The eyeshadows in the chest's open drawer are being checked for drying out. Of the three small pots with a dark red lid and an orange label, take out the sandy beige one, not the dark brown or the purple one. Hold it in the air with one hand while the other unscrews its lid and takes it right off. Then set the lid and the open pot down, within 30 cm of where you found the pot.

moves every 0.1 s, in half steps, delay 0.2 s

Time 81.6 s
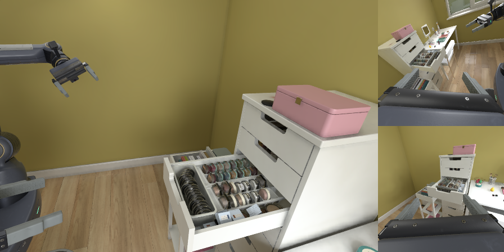C526 R438580325571518568570496429110e326540301 L403560439571539441429541442110e297539431

hold
R500496500 L500496500
R500486500e500486500 L500486500e500486500
R500472500e500472500 L500472500e500472500
R500462498e500462500 L500460500e500462500
R500452500e496460503 L500452500e500460500
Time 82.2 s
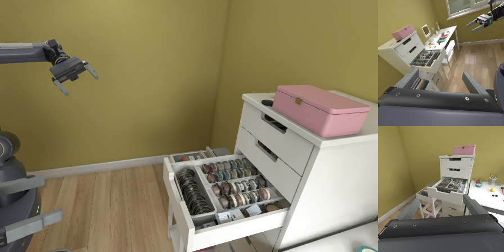C526 R438577325571518568570495429110e326540302 L404558439571539441429541442110e297538431

R500452500e496460503 L500452498e500460500
R498454500e498460500 L500456498e500458500
R500456498e498458500 L500456500e500458500
R500456498e500458500 L498456500e500458500
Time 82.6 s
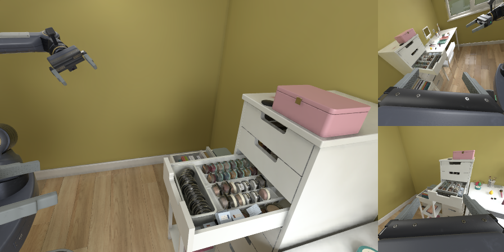C526 R438568325571518568570496429110e325531302 L404548439571539441429541442110e297530431

R500458500e500458500 L498458500e500458500
R500458500e500458500 L500458500e500458500
R500462500e502460498 L500462500e500460500
R500460500e500460500 L500460500e500460500
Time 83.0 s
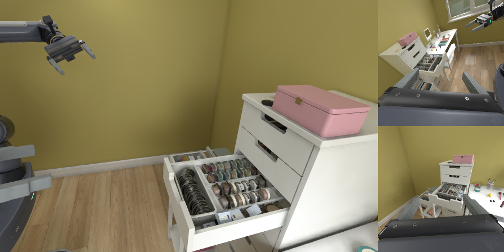C526 R438558325571518568570496429110e325522302 L403538439571539441429541442110e297521431

R500460500e500458500 L500460498e500458500
R500460498e500458500 L500460498e500458500
R500458498e500458500 L500456500e500458500
R498460500e500460500 L500460500e500460500
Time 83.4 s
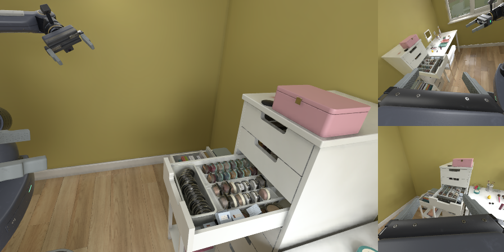C526 R438549325571518568570496429110e325511302 L403529439571539441429541442110e297510431

R500468500e504458497 L500470500e500460500
R500482500e506468497 L500482500e500470500
hold
hold
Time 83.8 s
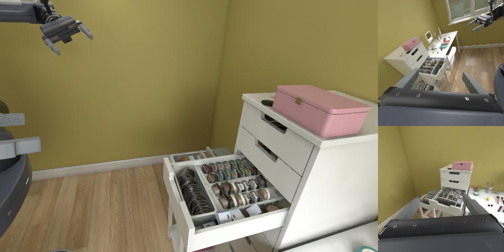C526 R438542325571518568570496429110e325505302 L403523440571539441429541442110e297503431

hold
hold
hold
R515510514498502502496 L500500498512506490497
R534524530497502505490 L500500498525514479491
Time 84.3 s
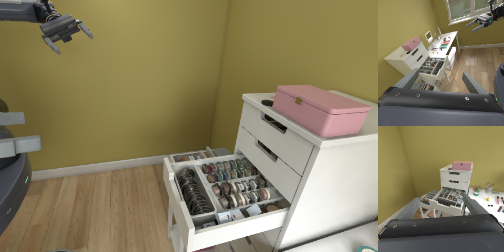C526 R438542325571518568570496429110e326503301 L404522440571539441429541442110e297502431

R554538547495504507500 L500500500537520471500
R566548557496506509484 L500498500546526463490
R571552562494506509500 L500498500551528458500
R571552564494506509493 L500498500551528456494
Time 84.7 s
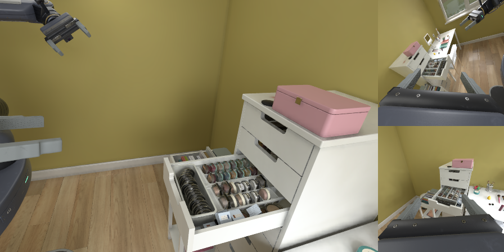C526 R444547331571521567569496428100e332501298 L403523439571539441431558456101e297502431

R573550564494506509500 L500498500551528456500
R570550560494506509494 L500500500549528458495
R571550562494506509500 L498500500551528458500
R571552564494508509494 L498498498553528458494
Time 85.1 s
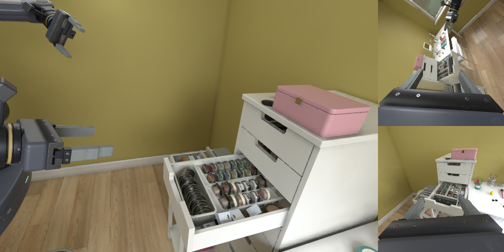C526 R460558344572529563566498425087e354499292 L404522439571539441450586496090e296503433

R569550564494508509500 L498498498551528458500
R569552562494506509493 L498498500551528458494
R568550560494506509500 L498500500549528458500
R571552562494506509494 L498498498551528456495
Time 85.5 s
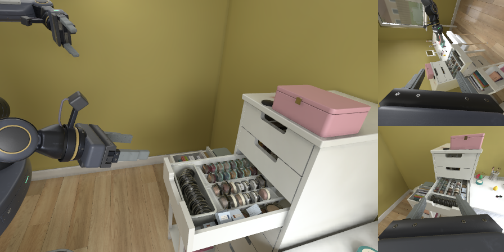C526 R477571360572538557562499422069e384502294 L404523439571539441486590542073e294504435

R571550564494506509500e580518589 L498498498551528456500
R568548560494506509494e568518601 L498498498551528458494
R571548562493506507500e560526605 L498498500551528458500
R572548560493508507493e559536599 L498498498551528458495
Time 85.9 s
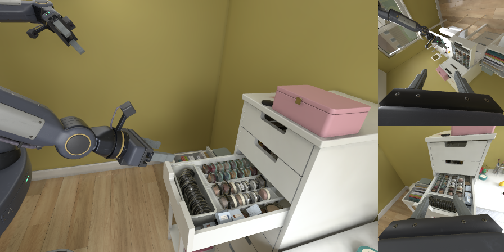C526 R492582373571547553559500419056e402506311 L404522439571538441524566571062e293505437

R570548560494508509500e557544587 L498500498551528458500
R568544557496506509497 L498498498549526458497
R557538546495506507500 L498498498540522466500
R545528532 L497498496532518474500
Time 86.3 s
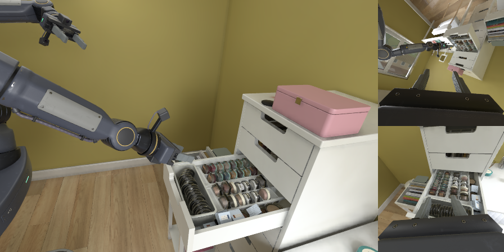C526 R505592385570553547556500417049e411512325 L404522440571539441551530581057e293506439

R524512518498502500500 L495498497517510485500
hold
hold
hold
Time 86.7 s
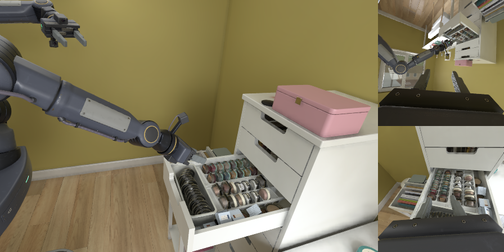C526 R515599393569557544554500416046e419521332 L404523440571539441564500577054e292507440

hold
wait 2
R497496496 L497498496
hold
hold
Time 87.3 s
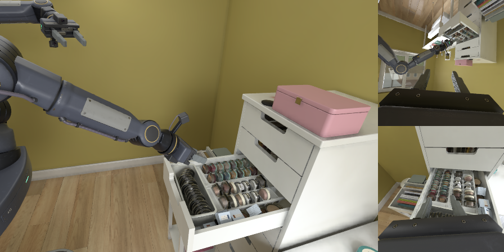C526 R515598393569557544554500416046e419521333 L404522440571538441564500577054e292507440

hold
R502506502497504507500
R507514507495508515500
R514524512490512522500e529534503
R516530511488516525500e533544512
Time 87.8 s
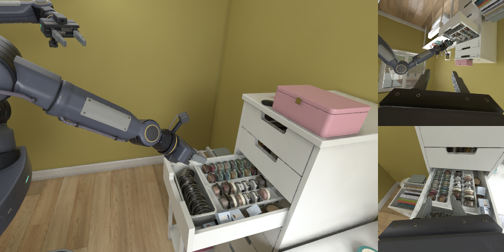C526 R515599394568560542552500415046e421522332 L403522439571538441564500577054e291507440

R518538511487518527500
R515542514487518527500
R515550515487518529500e538572540
R515552515487516527500e538586542
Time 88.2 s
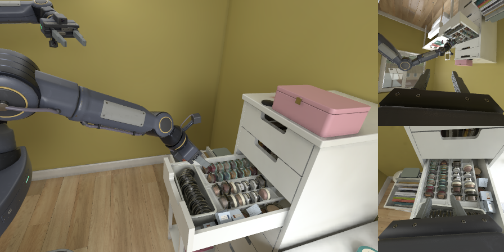C526 R519606396559575529542502409046e428533337 L403522439571538441564500577054e291507440

R514546508490514522500
R507532507493510516500
R501514504496506509500
R498504500
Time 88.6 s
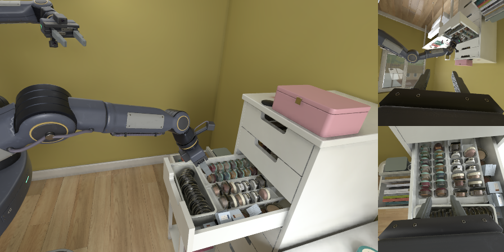C526 R522616399548586517532501405046e433546343 L404523440571538441564500577054e291507440

hold
hold
R504508499502498500500
R510516500502496498500
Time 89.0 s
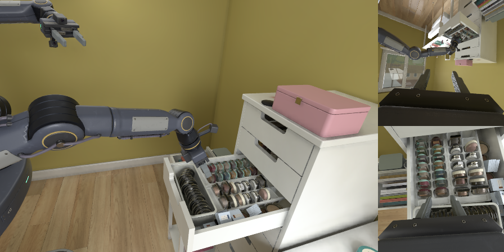C526 R522618400545588514530500404046e434550346 L403522439571538441564500577054e291507440

R512524500
R513524502500498500500
R511524502
R510522500
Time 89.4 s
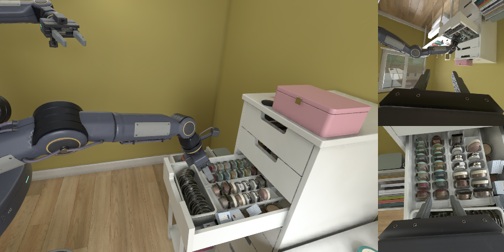C526 R525623401545588515532500405046e435556347 L403522439571538441564500577054e291507440

R508518500
R504512501
R502504500
hold
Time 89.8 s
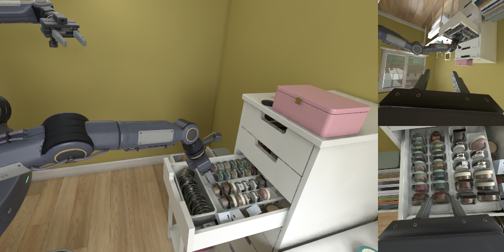C526 R527627401545588515532500405046e436561349 L403522439571538441564500577054e291507440

hold
R498504498500500500460
R498504498500500500460
R498504498500500500460
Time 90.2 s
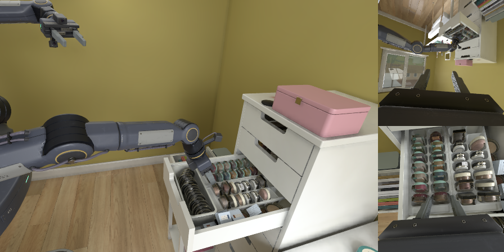C526 R527627401545588515531500405046e436562350 L403522439571538441564500577054e291507440

R498504500500500500460
R498500500 L499500496
R500484500 L502506491498502498500
R500460500502498500500 L505516485495504497500
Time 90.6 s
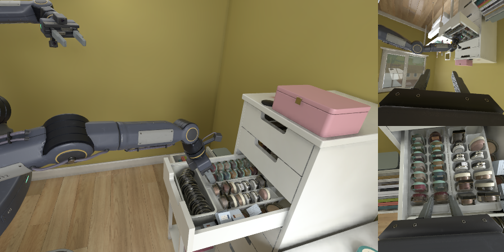C526 R527627401545588514531499405037e436562350 L403522439571538441564500577054e291507440

R493430497506496497500 L510528476493508495500
R483416495509494496500e497430454 L511534472491510494500
R470436493515488493500 L511534472489510494500
R460466493518484488500 L512530475491508496500
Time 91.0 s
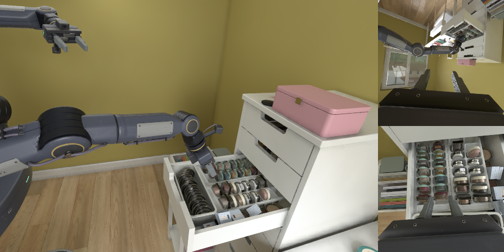C526 R527617401546587517533501406037e436557348 L406527436569534436568501574054e293507441

R450478491522482486500 L511530473491508496500
R444480492526480487500 L513534473491510494500
R437480491528478487500 L515538471490510492500
R435480490528478485500 L515540471489510494500
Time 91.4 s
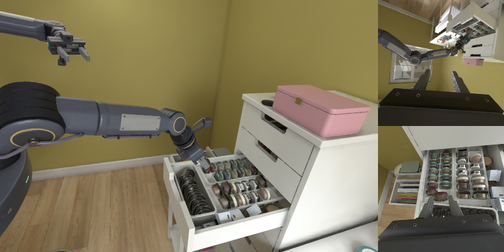C526 R518609400550579535544511411037e433540332 L408534431566526429572504569054e297505443

R435478490528478485500 L513538471489510494500
R435478490528478485500 L513538471489510494500
R435480490528478485500 L515540469489512494500
R435480490528476485500 L515538471489512494500
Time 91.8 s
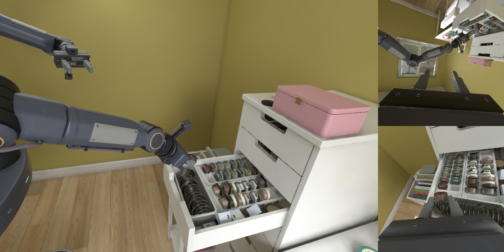C526 R505605398551564557559522422037e429531314 L412543425561517423578505563054e308502443

R435478490527476483500 L513538471488510492500
R435476488527478483500 L513538471488510492500
R431476491530478484500 L513538473489510494500
R433478490530476484500 L513538473489510494500
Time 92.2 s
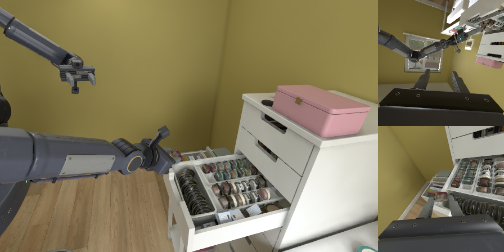C526 R490600395546542578575528440037e427538290 L416552418554506416583506555054e330498441

R435476488528476485500 L513538473488510492500
R434476486528478485500 L513538473488510492500
R434476486529480482500e469728433 L513538473489510494500
R434474484529480482500e453742466 L511540473489510494500
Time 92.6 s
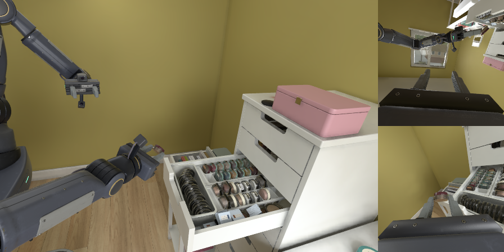C526 R475595393535521591587529460037e426568268 L419561413548496412588506548054e349501441

R432474484530478484500e441730501 L511540473489512494500
R432476484528476485500 L514538475488512492500
R430476487527476483500 L514538475488510492500e572542513
R428476487529478482500e439626546 L512540475489510494500e559546523
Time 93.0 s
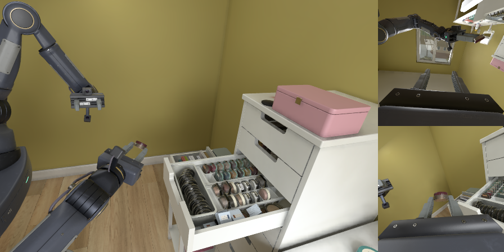C526 R463590390524500597594525477037e418604264 L422568408541488410591506541054e362506441

R428476487527478483500e448588536 L511536473491510494500e550546527
R428476483527476483500e455566529 L513534469491510494500e546546526
R430478483527476483500e462550523 L513522463491508496500e532538520
R430478483528478485500e468542522 L515508459e518522509
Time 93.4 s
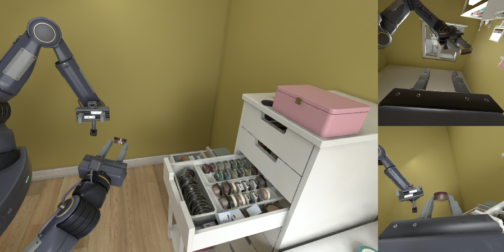C526 R447585386504476597599514499037e402634273 L426577401532477408595504532054e378518447

R434478484526480485500e476526513 L512496457
R446482486520482488500e486510503 L509490464
R464490491515488491500e496502499 L505492475500500500500
R483496497 L502496489
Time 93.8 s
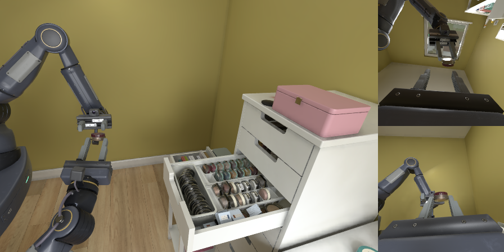C526 R434581382487459590599502515037e397640275 L429578392530475408595504530054e381520446

R494498501502498498500
hold
hold
hold
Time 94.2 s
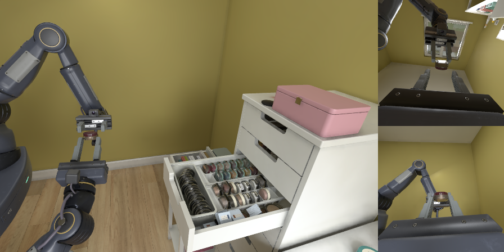C526 R432580382484456588598499517037e397640275 L429577391530475408595504530054e381520446

hold
R494500503 L496500503
hold
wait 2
L503494485500500498496
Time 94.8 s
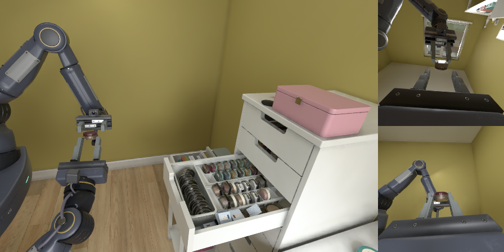C526 R432580382484456589598499517037e397640275 L429577391530475408595504530054e381520446

L508490468497500496493
L510488455
L512486453
L509488462500500498500
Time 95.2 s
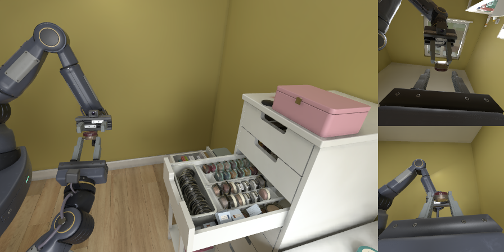C526 R432580382484456589598499517037e397640275 L431576387530473408595503530047e382520444

L505492475
L504496487
hold
hold
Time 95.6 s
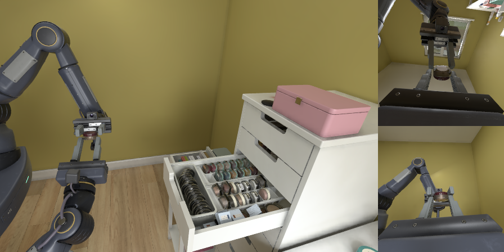C526 R432580382484456589598499517037e397640275 L433574380530473408595502530047e383520441

L496498503500500500460
L496498501500500500460
L496498501500500500460
L498498500
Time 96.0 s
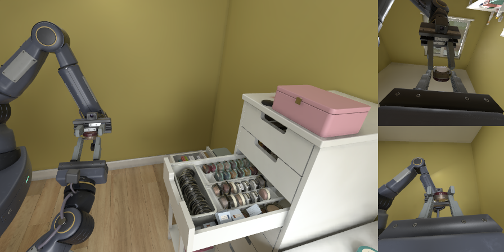C526 R432580382484456589598499517037e397640275 L433574380530473408595502530047e383520441

L498498500500500500463
hold
R498500500500500500510
hold
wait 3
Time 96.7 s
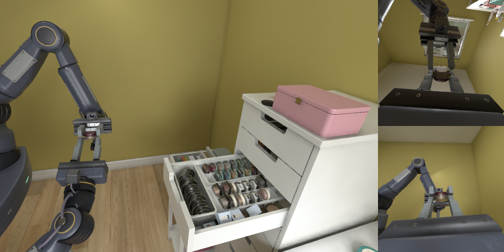C526 R432580382484456588598499518037e397640275 L433574380530473408595502530037e382519441

hold
R496498501498500500500
R495502507487500498500 L498500498511500502500
R496506511477500496500 L498502498519500505500
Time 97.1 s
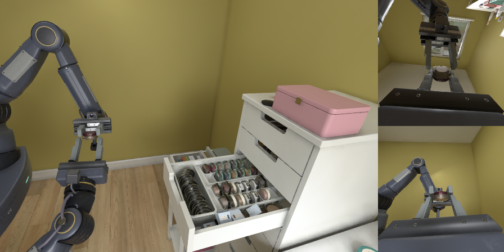C526 R432580382484456588598499517047e397640275 L433574379530473408595502530037e382519441

R494504513473500495500 L497502496523500506500
R495502515473500495500 L499504496525500505500
R495500515473500495500 L499504496525500503500
R494498513475500497500 L500502498523498504500
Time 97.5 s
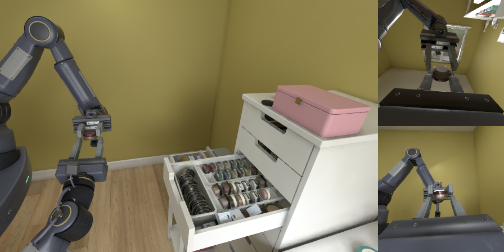C526 R431581384483471594598500518047e404628267 L433575379530486406595502531037e376514439

R495498507485500497500
R496498503494500499500 L496498501504500501500
hold
R498498500500500500460 L498498500
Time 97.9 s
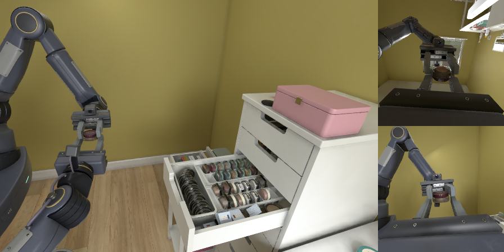C526 R431581386483486597598500518047e409618263 L433575378531499405595500531037e372510438

R496498501500500500460
R498498500500500500460
hold
R498500500500500500460
